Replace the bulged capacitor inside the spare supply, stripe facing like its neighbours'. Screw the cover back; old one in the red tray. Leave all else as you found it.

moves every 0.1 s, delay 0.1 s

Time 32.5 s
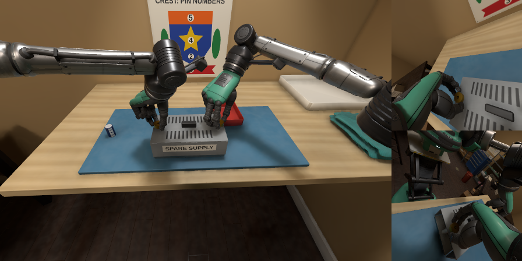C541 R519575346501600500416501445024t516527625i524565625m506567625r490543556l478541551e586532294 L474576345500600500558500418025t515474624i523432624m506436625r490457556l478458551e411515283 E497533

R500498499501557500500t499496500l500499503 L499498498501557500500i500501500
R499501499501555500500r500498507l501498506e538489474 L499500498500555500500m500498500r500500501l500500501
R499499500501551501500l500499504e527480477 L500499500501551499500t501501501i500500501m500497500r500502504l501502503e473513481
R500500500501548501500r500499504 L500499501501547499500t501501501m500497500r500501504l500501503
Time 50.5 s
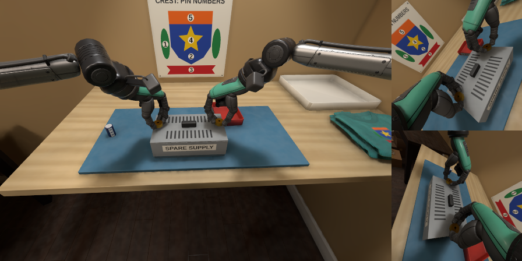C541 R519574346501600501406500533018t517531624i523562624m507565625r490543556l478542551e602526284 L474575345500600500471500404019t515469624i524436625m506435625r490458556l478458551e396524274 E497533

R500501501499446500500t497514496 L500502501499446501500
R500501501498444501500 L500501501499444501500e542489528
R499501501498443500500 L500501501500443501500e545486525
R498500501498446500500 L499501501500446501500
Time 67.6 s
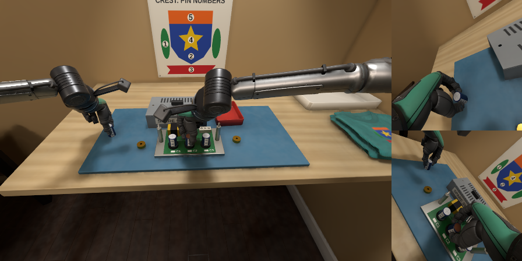C541 R496586338500600500454500589019t515529624i523562625m506564626r490540566l479539559e588519291 L429589355500600500542500409019t515471624i524437625m506438625r490460566l478461559e388523265 E497533

R501498500t502523492i499491497m499488495r500500497 L500495500i498510497m500508497r500500497l501499497
R501496500t501517494i499494498m499491496r500500497l501501497 L500491500r500500497
R500494500t501518494i499493498m500490496r500500497 L500490500r500500497l501500498
R500493500t502521493i498491497m500488495r500500497l501501498 L501491499r500500497l500500498
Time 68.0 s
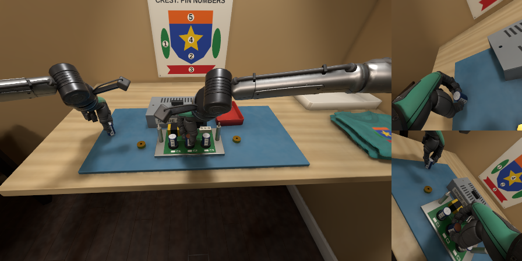C541 R497585338500600500454500589017t515531624i524562625m506564625r490540562l479540556e588518290 L429587355500600500542500409017t515469624i524436625m506438625r490460562l479460556e388523265 E497533

R500491500t502523491i498490496m500487494r500500497l500500498 L501494499
R500491500t502524490i498490496m500486493l500500498 Lr500499497l500500498
R500491499r500501497l500500498
R500492499l500501498 Lr500499498l500499498
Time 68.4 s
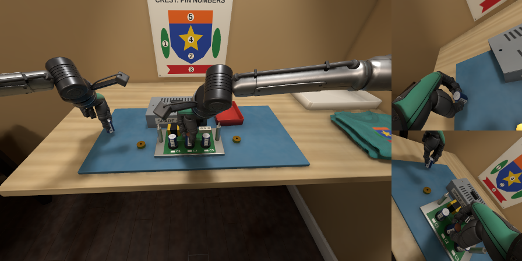C541 R496583338500600500454500589016t516532624i523562625m506564625r491540559l479540553e588518290 L430585355500600500542500409017t515469624i524436625m506438625r490460559l479460554e388522265 E497533

hold
Rt500516495i499494498m499489496r499501499 Lr500499498l500499498
Rt500515495l500501499
R500500500r499501499
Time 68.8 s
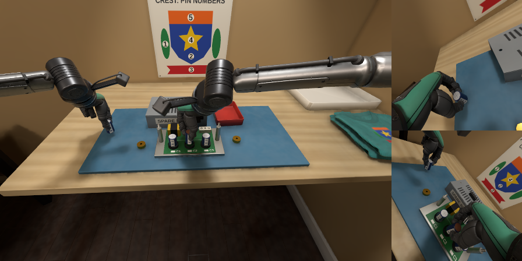C541 R496582338500600500454500589016t516532623i523562625m506564625r490541557l479541551e588517290 L430585355500600500542500409017t515469624i524436625m506438625r490459557l478459552e388522265 E497533

Rr500502499 Lr499498499l500499499
hold
hold
R501492500t500514496m500490496 L500491500t501483495i499510497
R503485503t500513496i499495498m500491496 L501481499t501484495i499509497m499507497
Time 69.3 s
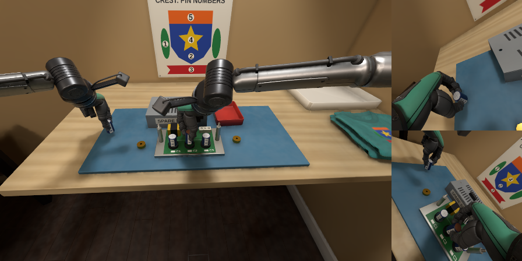C541 R497581338500600500454500589017t516531623i523562625m506564625r490543556l478542551e588517290 L430585355500600500542500409017t515469624i524436625m506438625r490457556l478458551e388522265 E497533

R510481512i499496499 L504469498500503500500
R517482521t500513496 L510462497500507500500t501485495e500488495
R525488531499500500500m500492497 L524463494500511500500t502485496m500506498e503486498
R530494538t499512497 L538470491500513500500e507486503
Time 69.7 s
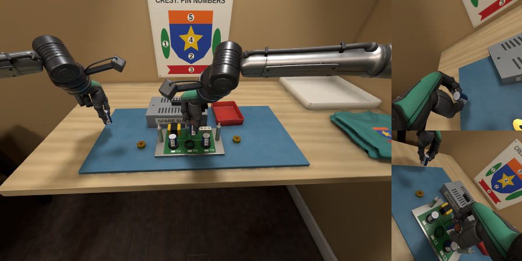C541 R502574345500600500454500589017t515531624i523562625m506564625r490543556l478542551e592516288 L433572355500600500536500407017t515469624i524436625m505438625r490457556l478458551e389518263 E497533

R532497540t499513496m500491496 L547483489500513500500t501486496e510489508
R532497540t500515495i499495498m500490496 L552493488500512500500i498508498e513493513
R531498540t501517494i499494498m500489495 L553497488500512500500e516494516
R531498540t501518494 L552498487500512500500e518492516
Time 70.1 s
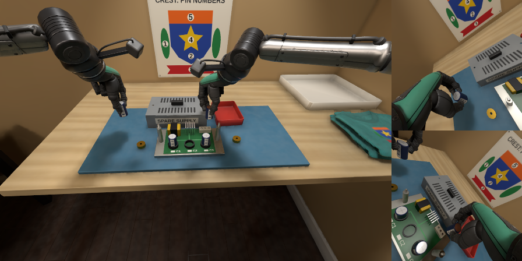C541 R515573362500600499454501589017t515531624i523561624m506564625r490543556l478542551e593520288 L453565350500600500517500401017t515469624i524436625m506438625r490457556l478458551e394514268 E497533

R531498540 L553498487500511499500e520491516
R530503538 L553498487500511499500e521492516
R524515531 L552498488500511500500e524493517
R517526523 L552500488500511500500e527494518
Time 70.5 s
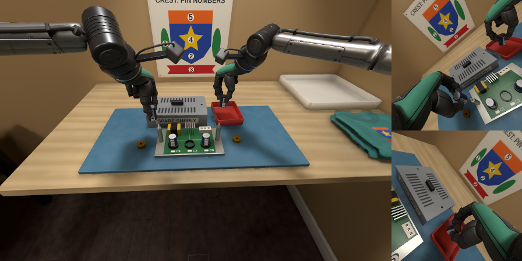C541 R529574380500600500454500589017t515531624i523561624m506564625r490543556l478542551e590524291 L476564344500600500500500400017t515469624i524436626m506438625r490457556l478458551e404510275 E497533

R509530512500499500500 L549508488499512500500e525498517
R503526503 L543517490500513500500e521505516
R500521499t500514496i500496499m499490496 L526528494500510499500i499509497e511512512
R499514499t500511497i500497499m500492497 L509534497500506499500t502483495i499510497m500507497e501515507
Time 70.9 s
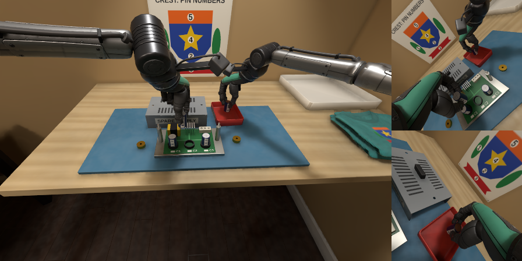C541 R532586384500600499454501589017t515531624i523561624m506564625r490543556l478542551e589530292 L496569340499600500482500402017t515469624i524436626m506438625r490457556l478458551e413511282 E497533

R499507500 L500529500500503499500t502481494i498511497m500508497e499511504
Rt500509498i499498500m500494498 L498521500t501486496i498508498m500506498
Rt500503499i500499500m500498499 L499510500t501487496i498509497
R500501500t500500499i500501500m499501500
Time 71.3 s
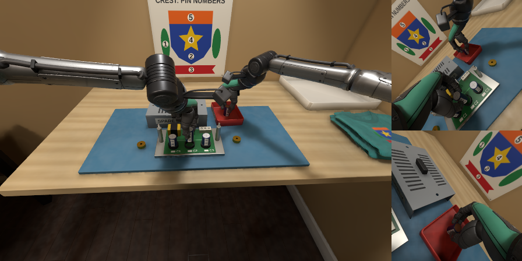C541 R532588384500600500454500589018t515530624i523561625m506564625r490543556l478542551e589530293 L497581340500600500478500402017t515469624i524436626m506438625r490457556l478458551e413516284 E497533

R500500500t500499500i500502500m500502500 Li499509497
Rt500499500i500503500m500502500
Rt500498500i500503500m500502500 L500499500
Rt500496500i500505500m500504500r500499501l500499501
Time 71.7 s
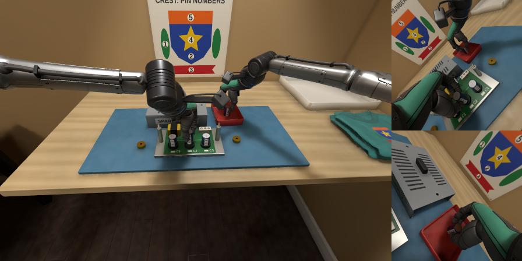C541 R532589384500600500454500589022t515528624i524564625m506567625r490543556l478542551e589530292 L497581339500600500478500402017t515470624i524437625m506439625r490457556l478458551e413516284 E497533

Rt500496500i500505500r500499502
Rr500498506l500499504
Rt500498500r500499504l500499504
Ri500501501l501499506
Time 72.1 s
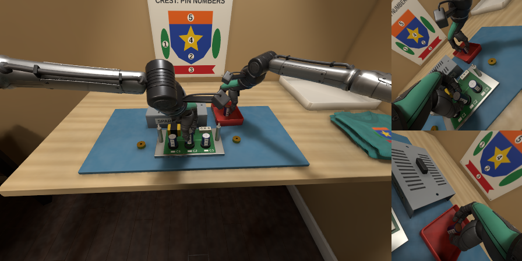C541 R532588384500600500454500589030t515525624i524569625m506570625r490541560l478541553e589530292 L497581340500600500478500402017t515470624i524437625m506439625r490457556l478458551e413516284 E497533

Rt500499501r500498503
Ri500501500r500498504l501499504
Rl500500502
Rr500500502l500500501 L500500500501501500500
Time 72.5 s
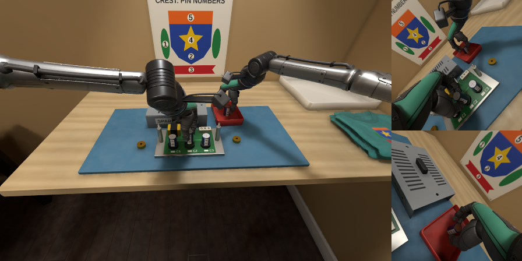C541 R532588384500600500454500589032t514523625i524570625m506570625r490539564l479539559e589530292 L497581340500600500478500402017t515470624i524437625m506439625r490457556l478458551e413516284 E497533

Rr500501501 L501501500503502500500
Rr500501501 L500503500502502500500
L500503500
L500502500
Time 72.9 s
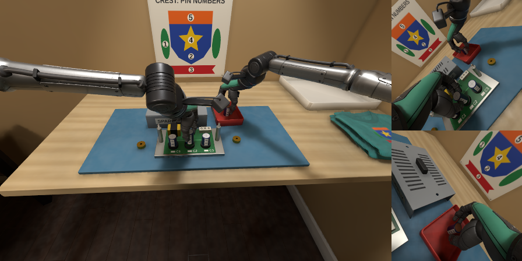C541 R532588384500600500454500589032t514523625i524570625m506570625r490540565l479539559e589530292 L497582340500600502476502403017t515470624i524437625m506439625r490457556l478458551e412516284 E497533

L500502499
L500503499
L500503500
L500503500
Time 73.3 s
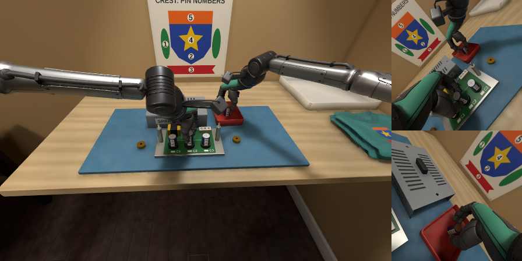C541 R532588384500600500454500589032t514523625i524570625m506570625r490540566l479539559e589530292 L497583340500600502476502403017t515470624i524437625m506439625r490457556l478458551e412517284 E497533

L500503500
L500504499
L500504499t501484495i498509497m500506497
Lt502482495i498510497m500507497
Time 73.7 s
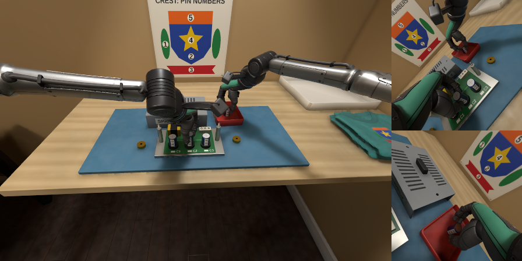C541 R532588384500600500454500589032t514523625i524570625m506570625r490540566l479539559e589530293 L497584340500600503476503403017t515470624i524437625m506439625r490457556l478458551e412517284 E497533

L500503500t502480493i498511496m500508496
hold
R500499500
Lm500508497
hold
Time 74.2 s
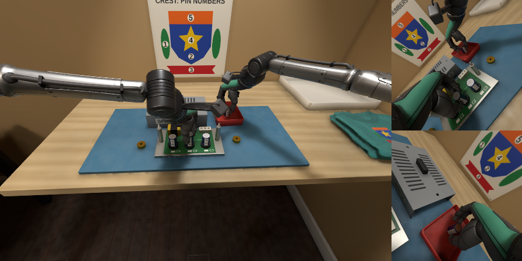C541 R532588384500600500454500589032t514523625i524570625m506570625r490540566l479539559e589530293 L497584340500600502476502403017t515469624i524437625m506439624r490457556l478458551e412517284 E497533

Lt503476492i498513496m500510496
L500504500t504467485i497518493m500514493
L500506500t504466485i497519493m500515493
L500509500t505465484i497520492
L500511499m499516492
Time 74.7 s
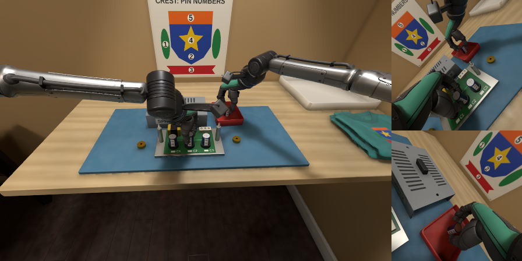C541 R532588384500600500454500589032t514523625i524570625m506570625r490540566l479539559e589530293 L497585340500600503476503403016t515469624i524437625m507439625r490457556l478458551e412518285 E497533

L500512499
L500514499
L500514500
L500514500
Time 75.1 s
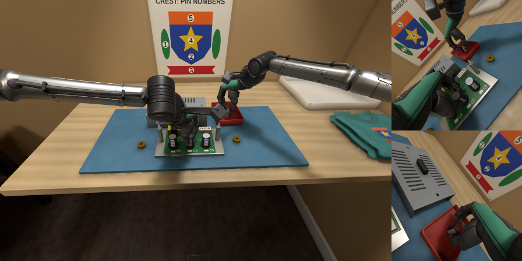C541 R532588384500600500454500589032t514523625i524570625m506570625r490540566l479539559e589530293 L497587340501600503476503403016t515469624i525438625m506439624r490457556l478458551e412519285 E497533

Li496518494
hold
hold
L500509500t505468486i497517494m499514494
L500505500t504470487i497516494m500513494
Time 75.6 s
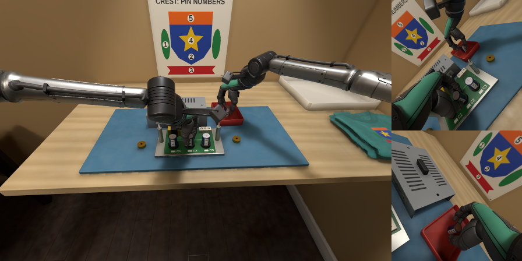C541 R532588384500600500454500589032t514523625i524570625m506570625r490540566l479539559e589530293 L497587340501600503476503403015t514468624i524437625m505439624r490457556l478458551e412519285 E497533

L499502500t504472489i498515495m500513495
L499499500t504473489m500512495e501495500
L500498500t504474490i498514495m500512495
L500498500t504475490m500511495
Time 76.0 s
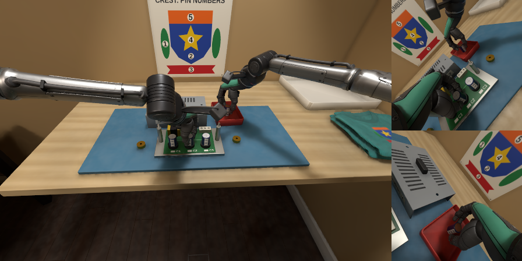C541 R532588384500600500454500589032t514523625i524570625m506570625r490540566l479539559e589530292 L497586339500600502476502403015t514469624i525437625m505439625r490457556l478458551e412517284 E497533

Lt503482494i497510497m500508497
Lt502483495m500507497
Lt502480493m500508496
Lt503478492i498512496m500509496
R500499499 Lt502482494i498510497m500508497
R500493499 Lt501494499i499503499m500503499
R501484498 L500500500t500501500i500499500m500499500
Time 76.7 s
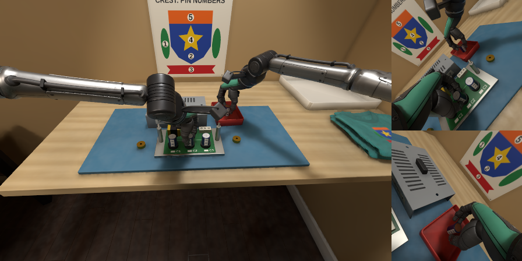C541 R532588384500600500454500589032t514523625i524570625m506570625r490540566l479539559e589530292 L497586340500600502476502403016t514469624i524436626m506439625r490457556l478458551e412517284 E497533

R503475491500501500500 Lt500501500i500499500m500499500
R506471482500502500500t501497499i500503500m500503500 L499498499t500501500i500498500m500498500
R511475470500502500500e528483479 L500490499t500502500i500498500m500497500
R515482459500502500500t500497500e534486474 L500482502t500504500i500496500m500496500
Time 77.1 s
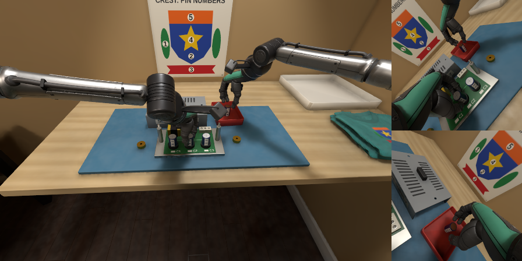C541 R534577379500600500455500589035t515522624i524572625m506572625r490540566l479539559e597524287 L497585340500600502476502403021t514471624i525434626m506437625r490457556l478458551e412517284 E497533

R518487454500502500500e536491470 L497475511500497500500
R518489453500503500500 L493472523500494500500t500502500i499499500m500497500r500502502l501502502
R517490453499503500500 L490479537499493500500t501503500i499498500m500496500r500503504l500501502
R517492453499502500500 L487490548499492500500t501502500r500501505l500501504
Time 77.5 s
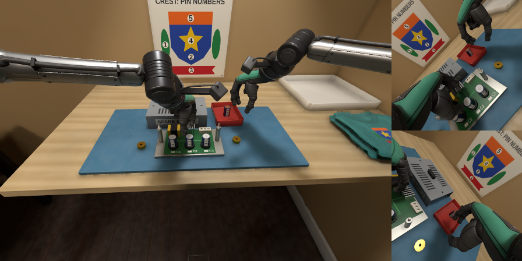C541 R541572359500600501459499591038t515520624i524573625m506573625r490540566l479539559e611523274 L495576347500600502482502402028t514475624i524431626m506433625r490458557l478459551e414515284 E497533

R515491458499502500500 L485495553500491500500m500497500r500501504l500501503
R513492464 L485495553500490500500l501502505e521505511
R510494474499501499500 L486496548500491500500r500500502l501501504e524504511
R506497482499501500500e507501487 L488496542500493500500r500500502l501501504e523506510
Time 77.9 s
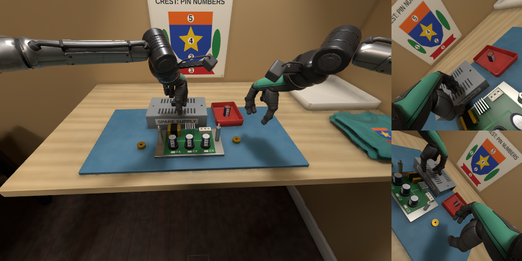C541 R547568342500600501461499592038t515520624i524573625m506573625r490540566l479539559e620525261 L488573369500600500495500400032t515477624i524429626m506430625r490460561l478461556e423517289 E497533

R503499491 L491498532500495500500r500500502
R501498498499500500500 L494497521501496500500r500500502
L497499510r500500502
Lr500500502
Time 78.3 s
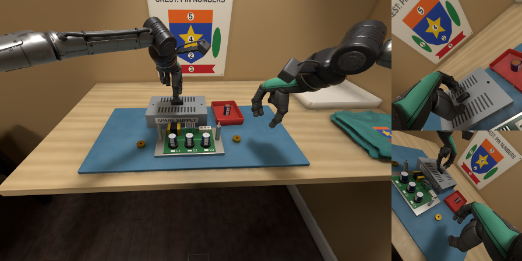C541 R548567339500600500462500592038t515520624i524573625m506573625r490540566l479539559e621524259 L485571380500600499502499400032t515477624i524429626m506429625r490459564l479461559e429519291 E497533

hold
hold
hold
L499508500t500499500i500502499m500501500
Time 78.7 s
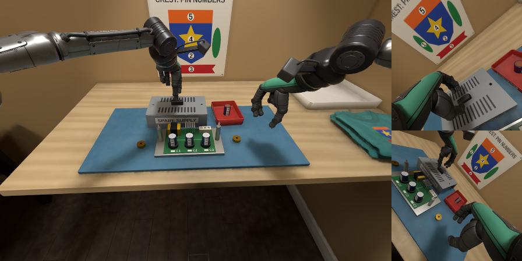C541 R548567339500600500462500592038t515520624i524573625m506573625r490540566l479539559e621524259 L485571381500600500502500400032t515477624i524429626m506429625r490460566l479461559e429519291 E497533

L500517500500499500500t500496499i500504499
L500520500t500498500i500503500
L500517500t500494500i500507500m500507500
L500510500t500490500i500511500m500511500
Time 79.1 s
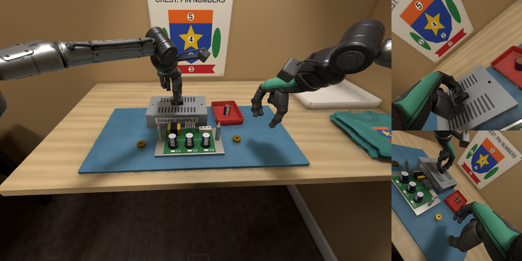C541 R548567339500600500462500592038t515520624i524573625m506573625r490540566l479539559e621524259 L485578381500600500503500400028t515474624i524433625m506430625r490460566l479461559e429522292 E497533

Lt500490500i500505500m500511500
Lt500497500i500505500m500505500
Lt500502500i500501500m501500500
Lt500497499i499504499m500502499
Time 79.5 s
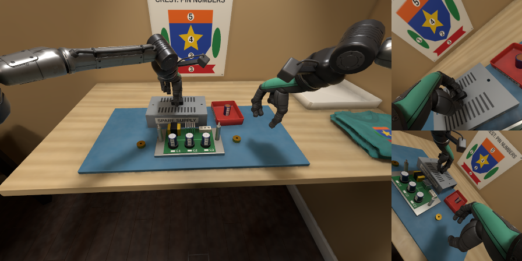C541 R548567339500600500462500592038t515520624i524573625m506573625r490540566l479539559e621524259 L485580381500600500503500400013t515468624i524440626m506439626r490460566l479461559e429522292 E497533

Lt501491497i499506498m500505498r500500497l500500498
L500496499t501487496i499507497m499507497l501500497
L500492499r500500497
L500489500t501488496i499507497r500500497l501499497
L500490500i499507498
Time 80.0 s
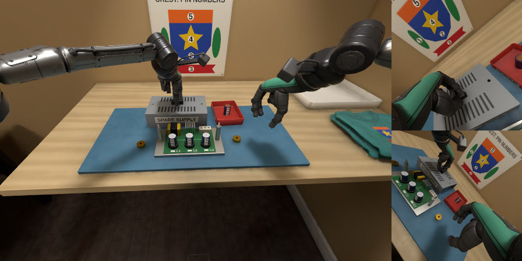C541 R548567339500600500462500592038t515520624i524573625m506573625r490540566l479539559e621524259 L485578381500600500503500400010t515466624i524441625m506441625r490460563l479461557e429522292 E497533

L500493499r500500497l500500498
Lr500499497l500500498
hold
Lr500499497l500499498
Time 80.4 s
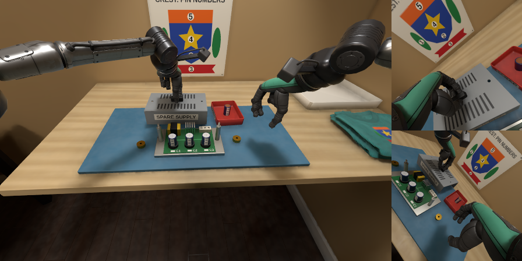C541 R548567339500600500462500592038t515520624i524573625m506573625r490540566l479539559e621524259 L485576381500600500503500400009t515466624i524442625m506441625r490459559l479461554e429521291 E497533

hold
hold
L500490500i498507498r500499499l500499499e501493498
L500480499
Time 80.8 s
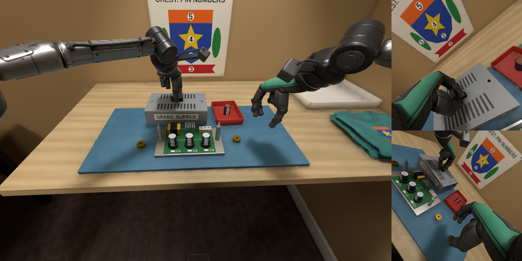C541 R548567339500600500462500592038t515520624i524573625m506573625r490540566l479539559e621524259 L485576381500600500503500400010t515466624i524442625m506441625r490459557l478460552e429520291 E497533

L502467493
L505461484500499500500
L510464471
L514474458500499500500e486477487
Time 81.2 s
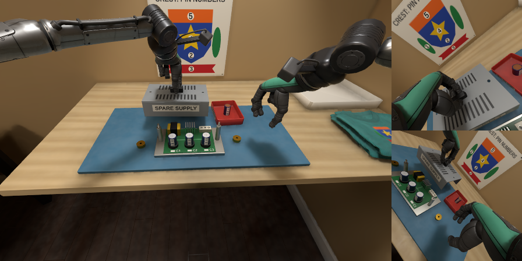C541 R548567339500600500462500592038t515520624i524573625m506573625r490540566l479539559e621524259 L487562376500600500504500400009t515466624i523441625m506441625r490458556l478459551e427513288 E497533

L516483450500499500500e486478487
L517490448e488484489
L517501449499499500500e491490492
L515513455499499500500e493494494
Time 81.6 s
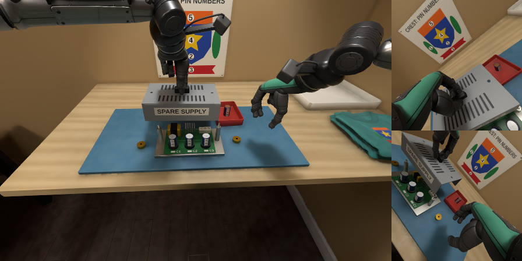C541 R548567339500600500462500592038t515520624i524573625m506573625r490540566l479539559e621524260 L494556356500600501505501400009t515466624i523441625m506441625r490458556l478459551e421506284 E497533

L509526472499499500500e498502500
L504535489e499509504
L501532498
L500521500
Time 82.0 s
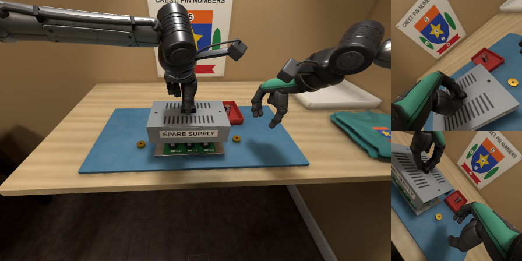C541 R548567339500600500462500592038t515520624i524573625m506573625r490540566l479539559e621524259 L497567346500600501506501400009t515466624i523441625m506441625r490458556l478459551e421508284 E497533

L500511499
hold
hold
hold
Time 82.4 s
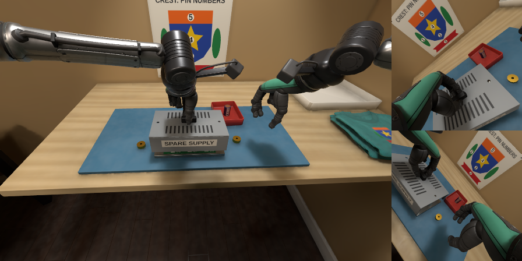C541 R548567339500600500462500592038t515520624i524573625m506573625r490540566l479539559e621524259 L497572346500600501506500400009t515466624i523441625m506441625r490458556l478459551e421510285 E497533

hold
L500499500501500500500
L500500499502501499500
L499501499
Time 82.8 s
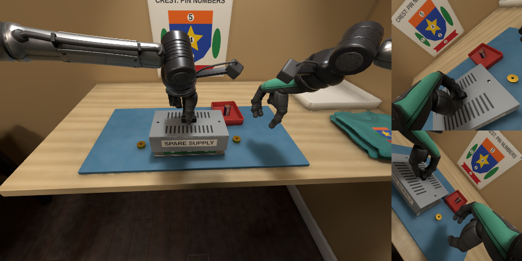C541 R548567339500600500462500592038t515520624i524573625m506573625r490540566l479539559e621524259 L497572346501600501506501400009t515466624i523441625m506441625r490458556l478459551e420510285 E497533

L499502499
L500502500
L500503500
L500504500
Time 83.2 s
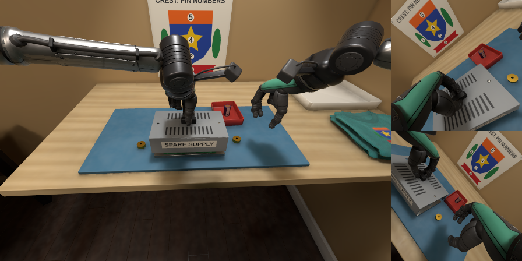C541 R548567339500600500462500592038t515520624i524573625m506573625r490540566l479539559e621524259 L497573346501600502505502400009t515466624i523441625m506441625r490458556l478459551e420511285 E497533

L500505499
L500505499
L500505500
L500504500
